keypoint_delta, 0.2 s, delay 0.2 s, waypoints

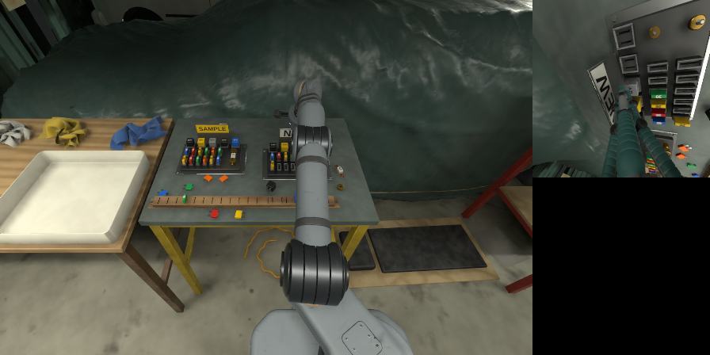R 126 680 803, 0 93 37, 50 32 -80, 2. Base. Head 0 49. Camera 756, 0 75 66, 100 0 0

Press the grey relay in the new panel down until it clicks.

R491488479498499505504502496 B500501500 E504500
